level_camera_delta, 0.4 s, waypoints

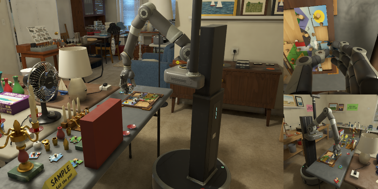R -120 642 1894, 0 100 0, -87 0 49, 8, tips 0 -16 175, 30 12 177, 0 15 178, -30 12 177. Base. Camera 722, -1 34 94, 100 2 0

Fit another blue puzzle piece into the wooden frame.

R559505578501501500492t500502499i500501500m500497499r500501500
